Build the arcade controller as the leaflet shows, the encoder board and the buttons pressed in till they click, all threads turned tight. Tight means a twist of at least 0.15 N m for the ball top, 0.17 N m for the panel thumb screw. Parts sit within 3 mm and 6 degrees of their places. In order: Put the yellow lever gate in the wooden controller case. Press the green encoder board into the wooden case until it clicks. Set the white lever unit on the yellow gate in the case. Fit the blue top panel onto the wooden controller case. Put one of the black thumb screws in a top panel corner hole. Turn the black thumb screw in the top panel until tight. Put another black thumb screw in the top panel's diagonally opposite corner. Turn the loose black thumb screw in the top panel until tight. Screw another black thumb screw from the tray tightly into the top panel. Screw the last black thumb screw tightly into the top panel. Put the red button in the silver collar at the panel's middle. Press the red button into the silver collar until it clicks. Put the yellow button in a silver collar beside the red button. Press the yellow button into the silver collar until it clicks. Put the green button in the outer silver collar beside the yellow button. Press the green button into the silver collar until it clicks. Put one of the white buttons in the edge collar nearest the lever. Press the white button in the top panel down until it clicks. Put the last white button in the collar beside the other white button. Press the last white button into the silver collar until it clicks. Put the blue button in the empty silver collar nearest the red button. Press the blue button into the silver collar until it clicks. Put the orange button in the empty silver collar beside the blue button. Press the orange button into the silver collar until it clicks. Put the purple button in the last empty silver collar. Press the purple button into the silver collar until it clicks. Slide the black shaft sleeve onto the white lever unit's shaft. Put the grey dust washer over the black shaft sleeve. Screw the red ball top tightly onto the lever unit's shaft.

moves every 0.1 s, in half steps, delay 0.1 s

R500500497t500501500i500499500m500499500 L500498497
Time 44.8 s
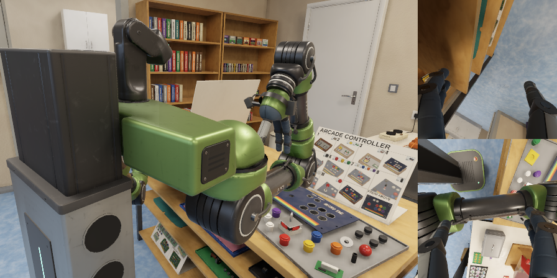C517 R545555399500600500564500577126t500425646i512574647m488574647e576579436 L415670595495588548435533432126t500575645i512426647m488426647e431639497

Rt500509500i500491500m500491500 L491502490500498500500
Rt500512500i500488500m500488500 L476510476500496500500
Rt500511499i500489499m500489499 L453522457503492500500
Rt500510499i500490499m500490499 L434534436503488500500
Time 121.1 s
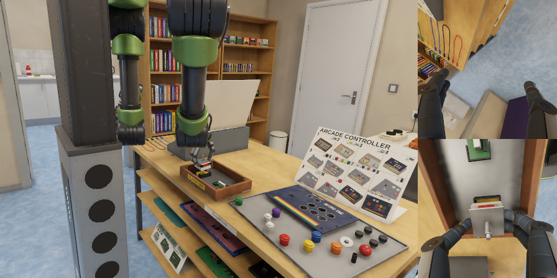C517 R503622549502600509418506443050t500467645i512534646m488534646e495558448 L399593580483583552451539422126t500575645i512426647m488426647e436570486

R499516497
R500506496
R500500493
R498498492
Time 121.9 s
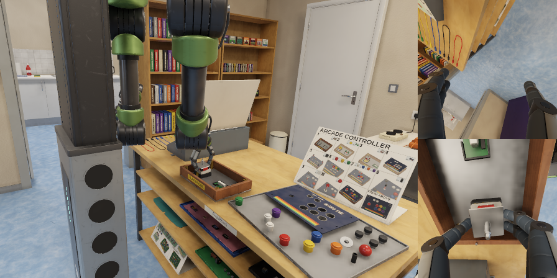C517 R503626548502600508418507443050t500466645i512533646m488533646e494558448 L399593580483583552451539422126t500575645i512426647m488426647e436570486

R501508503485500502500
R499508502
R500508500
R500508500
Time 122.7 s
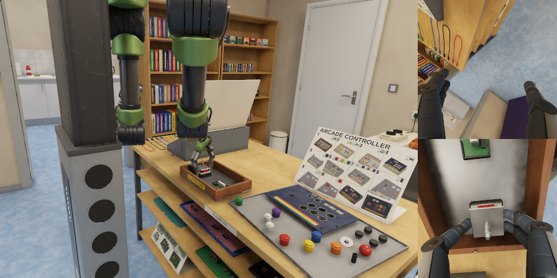C517 R503629549501600498418500442050t500466645i512534646m488533646e494552456 L399593580483583552451539422126t500575645i512426647m488426647e436570486

hold
R499500497t500512498i500489498m500490498
Rt500504500i500496500m500496500
Rt500499500i500501500m500501500
Rt500498500i500502500m500502500
Rt500497500i500503500m500503500
Rt500497500i500504500m500504500
Ri500503500m500503500
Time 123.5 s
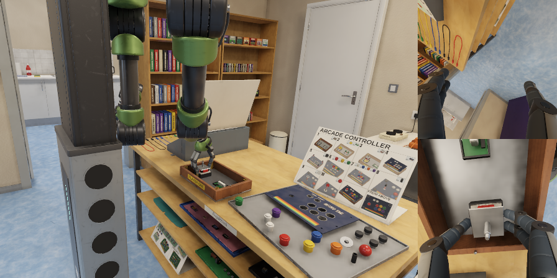C517 R503630549501600498418500442055t500463645i512536647m488536646e494552457 L399593580483583552451539422126t500575645i512426647m488426647e436570486

Rt500498500
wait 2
R499472497t500499500
R502444497t500496500i500504500m500504500
R511414490t500487500i500512500m500512500
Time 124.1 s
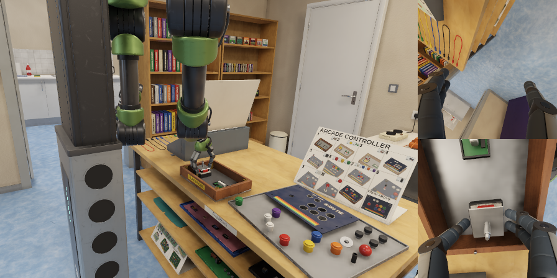C517 R503629549501600498418500442061t500461645i512538647m488538646e494552456 L399593580483583552451539422126t500575645i512426647m488426647e436570486

R524404477t500480500i500520500m500520500
R552424455500502500500t500481500i500519500m500519500
R580456435
R601482420500504500500t500495500
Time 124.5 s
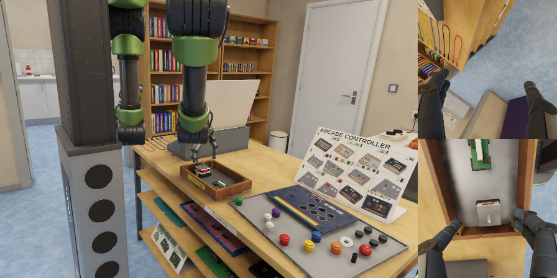C517 R506615547501600498418500442097t500442646i512556647m488556647e496556451 L398593580483583552451539422126t500575645i512426647m488426647e436570486

R610494414500504500500
R611500412500504500500
R611504412500504500500
R611506412500504500500
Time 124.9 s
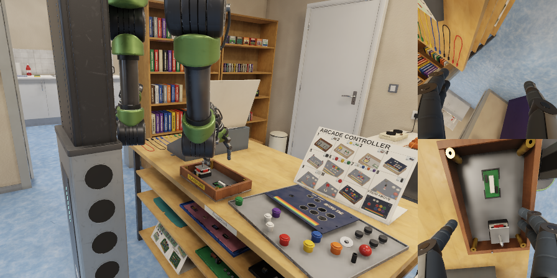C517 R523613534501600499417500444107t500437646i512561647m488561647e501562439 L399593580483583552451539422126t500575645i512426647m488426647e436570486

R611508412500504500500
R609510411500504500500
R608512413500504500500
R608512413500504500500
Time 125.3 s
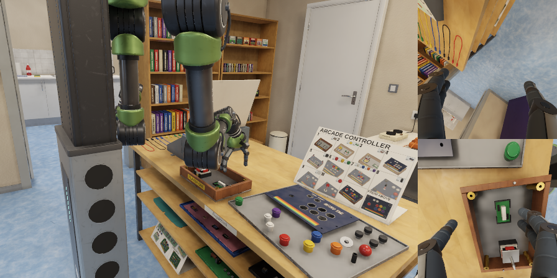C517 R539614522500600499416499446107t500437646i512561647m488561647e505566428 L399593580483583552451539422126t500575645i512426647m488426647e436570486

R610512414500504500500
R611512412500504500500
R611514412500504500500
R608516413
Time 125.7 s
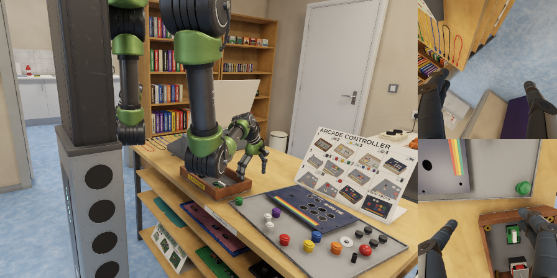C517 R559617506499600499415499448107t500437646i512561647m488561647e508568420 L399593580483583552451539422126t500575645i512426647m488426647e436570486

R608518413501504498500
R610520414501504498500
R608522413
R607524414500504500500
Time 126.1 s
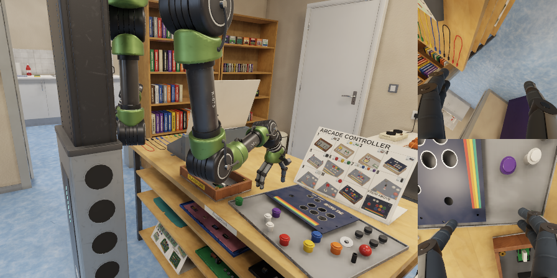C517 R576620493499600499414499450107t500437646i512561647m488561647e510569415 L399593580483583552451539422126t500575645i512426647m488426647e436570486

R603524417500504500500
R589522428500504500500
R569516444
R542510465
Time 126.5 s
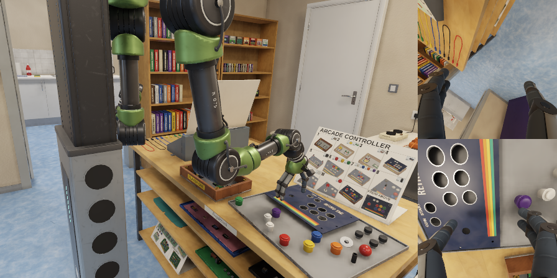C517 R593624480498600499413498451107t500437646i512561647m488561647e514568414 L399593580483583552451539422126t500575645i512426647m488426647e436570486

R521504482
hold
hold
hold
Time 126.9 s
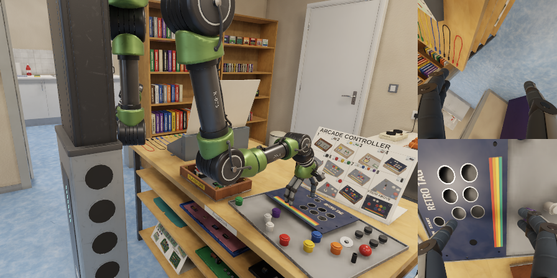C517 R599625476499600499412498452107t500437646i512561647m488561647e516568414 L399593580483583552451539422126t500575645i512426647m488426647e436570486

hold
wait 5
R500518496
R502536497500502500500
R503550495
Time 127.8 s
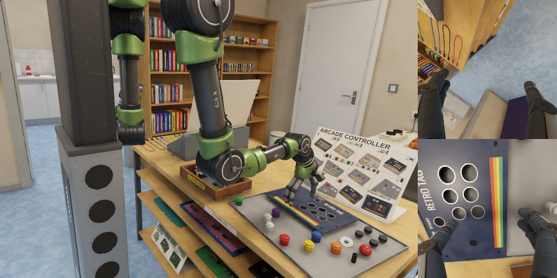C517 R599626475499600499412498452107t500437646i512561647m488561647e516568414 L399593580483583552451539422126t500575645i512426647m488426647e436570486

R502550497
R501546498
R499540497
R499528497
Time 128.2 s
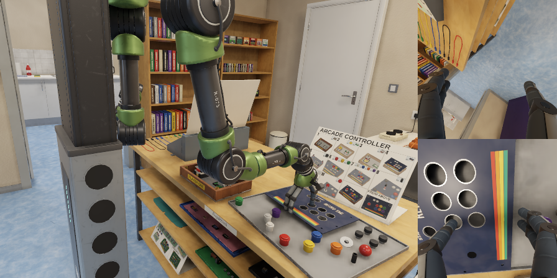C517 R599635475498600499412498453107t500437646i512561647m488561647e517568415 L399593580483583552451539422126t500575645i512426647m488426647e436570486

hold
hold
Rt500504500i500497500m500496500
Rt500511500i500489500m500488500
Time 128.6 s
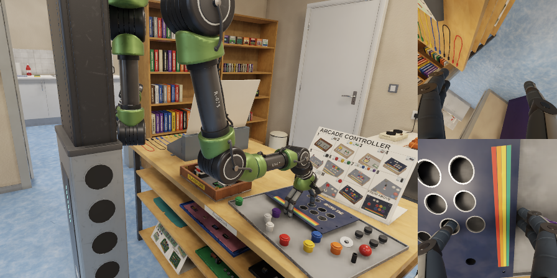C517 R599637475499600499412498453107t500437646i512561647m488561647e517568415 L399593580483583552451539422126t500575645i512426647m488426647e436570486

Rt500511500i500489500m500488500
Rt500511500i500489500m500488500
Rt500504500i500498500m500497500
Rt500515501i500490501m500489501
Rt500526499i500482500m500481500
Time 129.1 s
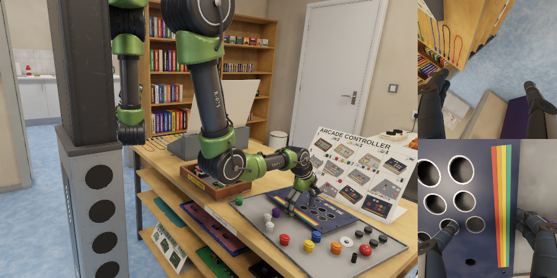C517 R599638475499600499412498453092t500444645i512553647m488553646e517568415 L399593580483583552451539422126t500575645i512426647m488426647e436570486

Rt500529498i500479500m500478500
Rt500530497i500477499m500475499
Ri500476499
Rt500527498
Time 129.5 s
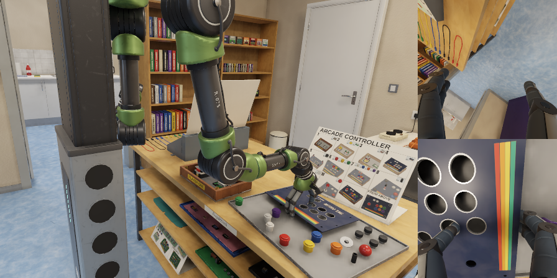C517 R600637475499600499412499453079t500451645i512548647m488548647e517568415 L399593580483583552451539422126t500575645i512426647m488426647e436570486

Rt500529496i500478498m500477498
R498498499
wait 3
R498488499
R498480499
R498470499
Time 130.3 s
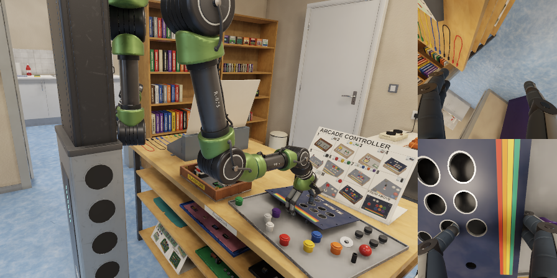C517 R599637475499600499412499453077t500451645i512545646m488545646e517568415 L399593580483583552451539422126t500575645i512426647m488426647e436570486

R500464500
R500448500501500498500
R500432500i500481500m500480499
R498418499502500497500
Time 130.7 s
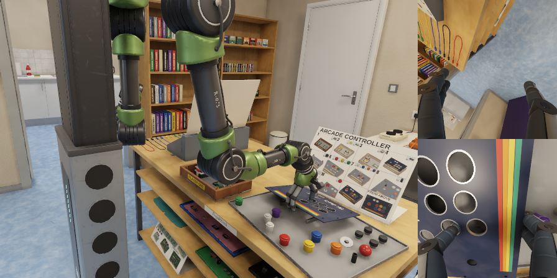C517 R599631475499600499412498453077t500451645i512545645m488545646e517568415 L399593580483583552451539422126t500575645i512426647m488426647e436570486

R499410497
R499398497
R499382497
R498370499
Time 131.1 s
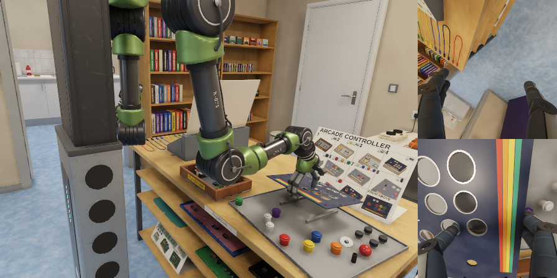C517 R599617475500600499412499453077t500451645i512546646m488545646e516568414 L399593580483583552451539422126t500575645i512426647m488426647e436570486

R498366499
R498382499
R498406499
R498442499
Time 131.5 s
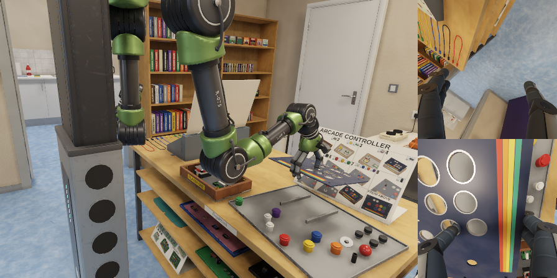C517 R599597475500600500412500453077t500451645i512546646m488545646e518567416 L399593580483583552451539422126t500575645i512426647m488426647e436570486

hold
hold
R499494497
hold
hold
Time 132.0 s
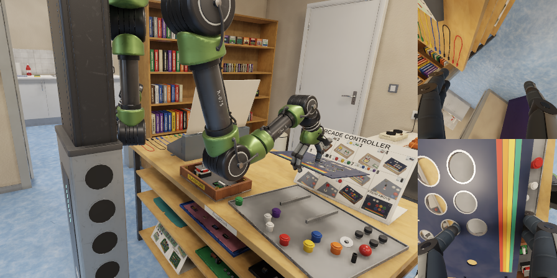C517 R599592475499600499412499453077t500451645i512546646m488545646e520566417 L399593580483583552451539422126t500575645i512426647m488426647e436570486

R499500497 L498504499
R498514499e498518499 L498516499e500518500
R498532499e498536499 L499536497e500536500
R497552498e498552499 L499554497e501552498
R498560499502500497500e497558498 L499562497e499556497
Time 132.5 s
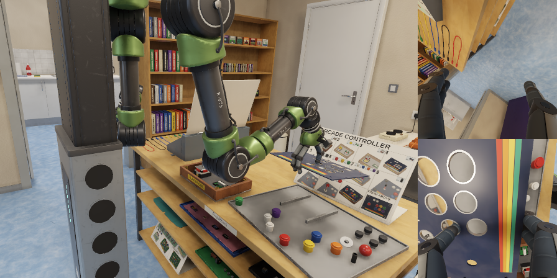C517 R599595475499600499412499453077t500451645i512546646m488545646e520568417 L399595580483583552451539422126t500575645i512426647m488426647e436572486

R499560497e497558498 L498562499e501556498
R499552497e500556500 L497554498e500556500
R498534496e503548502 L497538498e500550504
hold
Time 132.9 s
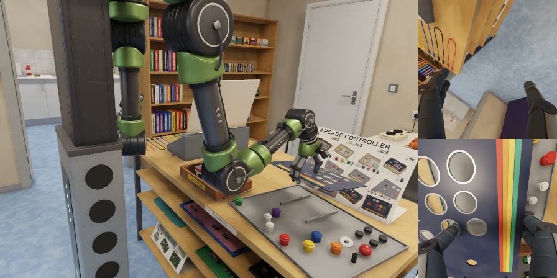C517 R599605475500600500412500453077t500451645i512546646m488545646e519578417 L399605580483583552451539422126t500575645i512426647m488426647e436581486

R498502499
hold
hold
L499500497
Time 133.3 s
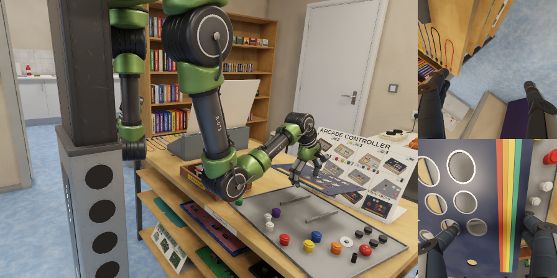C517 R599607475500600500412500453077t500451645i512546646m488545646e520582417 L399608580483583552451539422126t500575645i512426647m488426647e436585486

hold
R494496501
R474494512
R448492526500498500500
R417490544500496500500
R395490556
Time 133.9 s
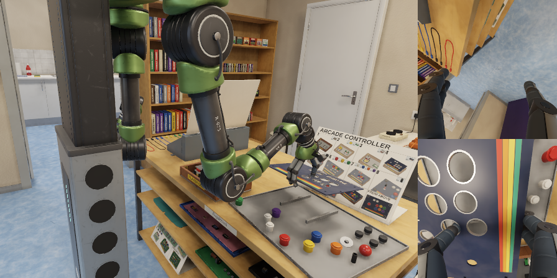C517 R596607477500600500412500453077t500451645i512546646m488545646e518582417 L399608580483583552451539422126t500575645i512426647m488426647e436585486

R379490563500496500500
R374494567501496503500
R374494567501494503500
R374498567
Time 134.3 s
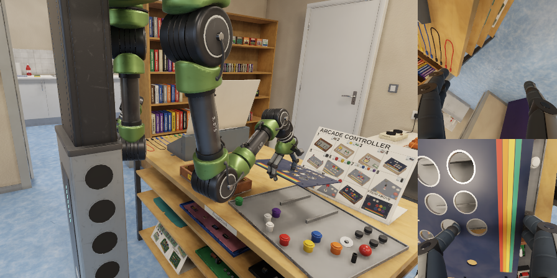C517 R579606487500600499413499451077t500451645i512546646m488545646e512583417 L399608580483583552451539422126t500575645i512426647m488426647e436585486

R372498566501494503500
R374500567
R374502567501494503500
R374506567
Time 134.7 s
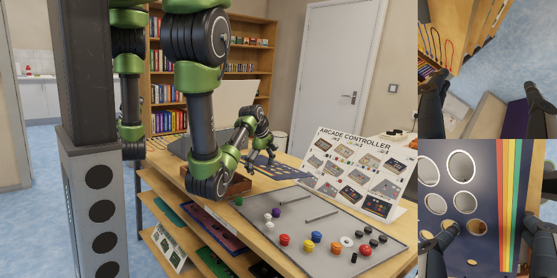C517 R558606498498600499415498448077t500451645i512546646m488545646e508583418 L399608580483583552451539422126t500575645i512426647m488426647e436585486

R374510567500494500500
R374514567
R375520565499496502500
R375524565501496503500
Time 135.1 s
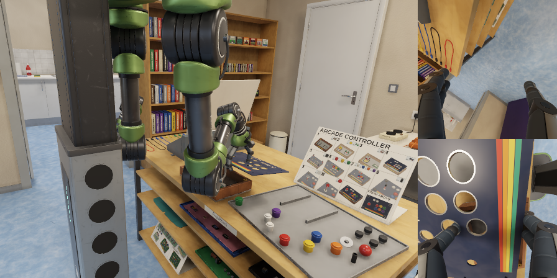C517 R538608509498600498416497446077t500451645i512546646m488545646e504583422 L399608580483583552451539422126t500575645i512426647m488426647e436585486

R378530564501494503500
R383534560
R400530552502496501500
R420524539
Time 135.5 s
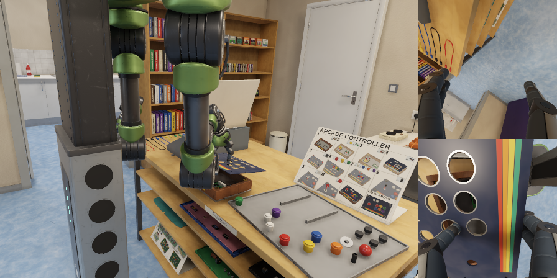C517 R518614520497600497418496444077t500451645i512546646m488545646e500581429 L399608580483583552451539422126t500575645i512426647m488426647e436585486

R452514524502498501500
hold
hold
hold
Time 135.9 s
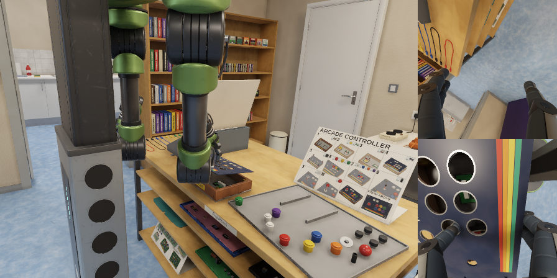C517 R508617525496600497418495443077t500451645i512546646m488545646e498580433 L399608580483583552451539422126t500575645i512426647m488426647e436585486

hold
hold
hold
hold
hold
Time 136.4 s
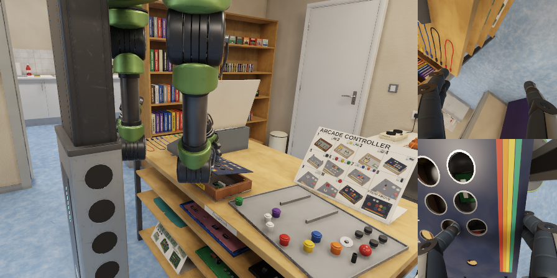C517 R508617525496600497418495443077t500451645i512546646m488545646e498580433 L399608580483583552451539422126t500575645i512426647m488426647e436585486

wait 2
R499508497507500500500
R498522496511500502500
R498536496
R498540496
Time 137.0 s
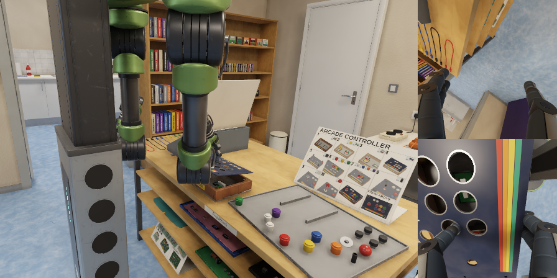C517 R508619525495600499418496442077t500451645i512546646m488545646e498580431 L399608580483583552451539422126t500575645i512426647m488426647e436585486

R499534497
R499526497t500522498i500485500m500484500
R499512497t500507500i500495501m500494501
R498504496t500499500i500501500m500501500
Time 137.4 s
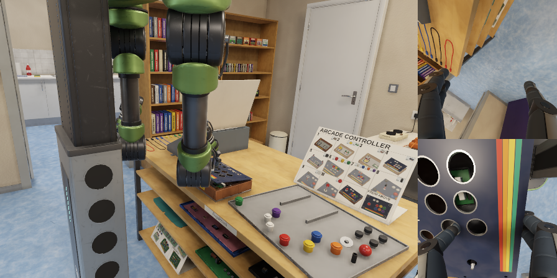C517 R508625525494600501418496442077t500451645i512546646m488545646e498581429 L399608580483583552451539422126t500575645i512426647m488426647e436585486

R496500495t500499500i500502500m500502500
R494500494m500501500
R494502494t500500501i500503500m500501500
R495502492t500497500i500507500m500505500
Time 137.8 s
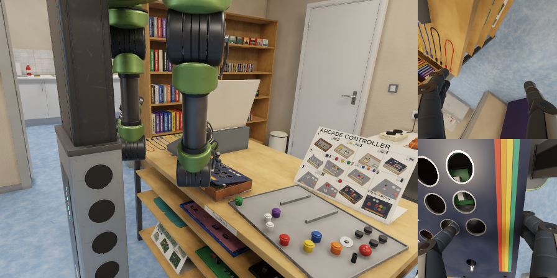C517 R508626525495600501418496442083t500447645i512547646m488548646e498581429 L399608580483583552451539422126t500575645i512426647m488426647e436585486

R495504492t500492500i500513501m500511500
Rt500497500i500510501m500508500
R499502497t500492500i500512500m500511500
Rt500497500i500505500m500505500
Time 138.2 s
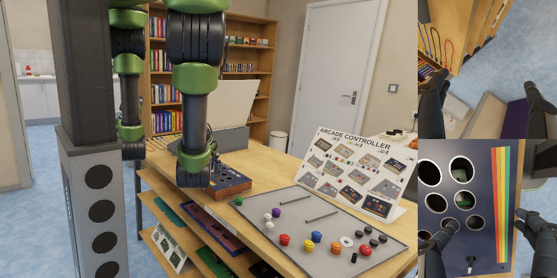C517 R507627525495600501418496442097t500442645i512556646m488556646e498581428 L399608580483583552451539422126t500575645i512426647m488426647e436585486

Ri500501500m500502500
R499500497t500501500
R499500497i500498500m500499500
Rm500499500
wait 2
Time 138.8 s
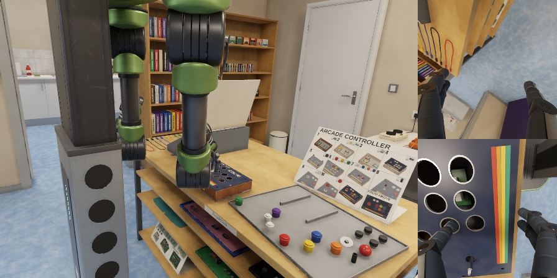C517 R507627525495600501418497442105t500438645i512560646m488560646e498581428 L399608580483583552451539422126t500575645i512426647m488426647e436585486

R500498500498500499500
R502498501497502498500t500505500i500495500m500495500
Rt500509500i500494500m500494500
R500498500498502496500t500505501i500496501m500496501
R498498499499500497500t500503500i500497500m500496500
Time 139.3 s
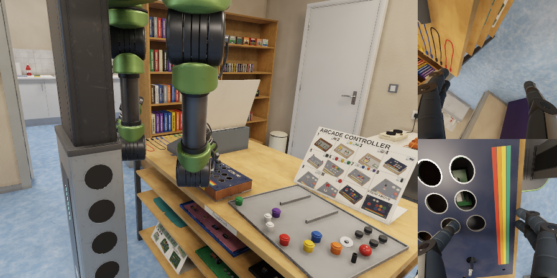C517 R507627525496600500418496443095t500444645i512556646m488556646e498581429 L399608580483583552451539422126t500575645i512426647m488426647e436585486

Rt500503500m500497500
Rt500507500i500495500m500495500
Rt500510501i500493501m500493501
hold
Rt500510501i500492501m500492501
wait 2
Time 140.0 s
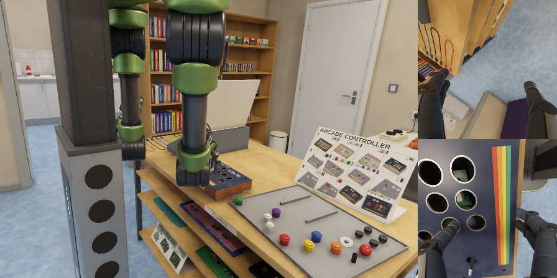C517 R507627525497600499418497443092t500446645i512555647m488555646e498581430 L399608580483583552451539422126t500575645i512426647m488426647e436585486

hold
R499498494500498500500
R499498494500496500500
R497500493
hold
R498500496
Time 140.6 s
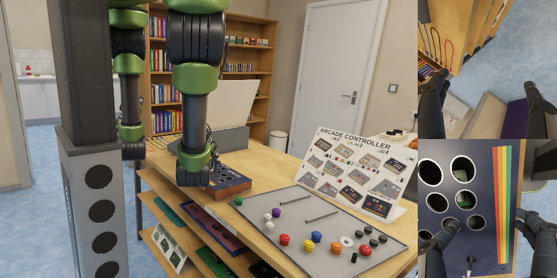C517 R507627525497600499419497442092t500446646i512555647m488555647e498581429 L399608580483583552451539422126t500575645i512426647m488426647e436585486

R499502497
R499504497t500507500i500495500m500495500
R499502497500498500500t500502500i500498500m500498500
Rt500499500i500501500m500501500
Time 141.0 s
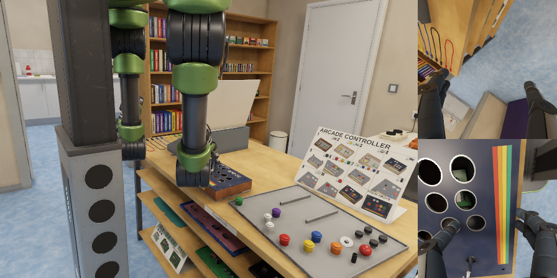C517 R507628525497600499419497442092t500445645i512555646m488555646e498581429 L399608580483583552451539422126t500575645i512426647m488426647e436585486

Rt500498500i500502500m500502500
Rt500497500i500503500m500504500
Rt500496500i500504500m500505500
Rt500496500m500503500
Rt500497500m500502500
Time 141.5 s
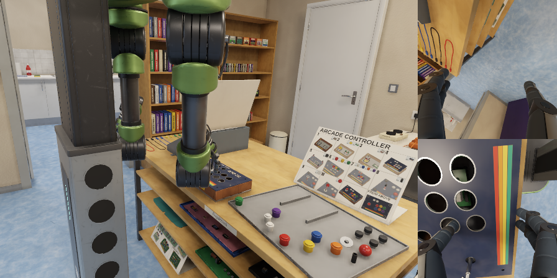C517 R507628524497600499419497441100t500442645i512558647m488559647e498581429 L399608580483583552451539422126t500575645i512426647m488426647e436585486

hold
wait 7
R499472497
R504446493500502500500t500505500i500496500m500496500
R529430481500508500500t500512500i500488500m500488500
